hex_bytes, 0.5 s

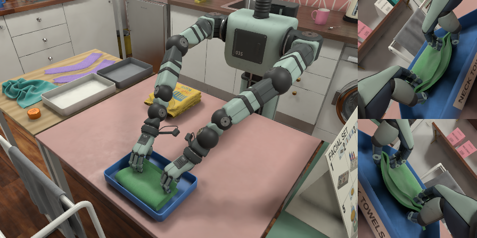R -126 710 678, -12 97 -23, -43 -25 -87, 24, tips 12 21 104, 18 57 105, 4 57 105, -10 59 102. L -27 707 597, -17 98 -10, 83 20 53, 21, tips 12 -22 104, 18 -56 105, 3 -56 105, -11 -55 102. Base. Camera 1534, 0 59 81, 100 0 0

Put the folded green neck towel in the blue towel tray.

8077D17FA82480F8098F28087A97FE80186D7EF8058747F37FB8368007FE8497FB7D480D80194A7FE8467FE7FD7897FE80079A8057FF7A9801800800800
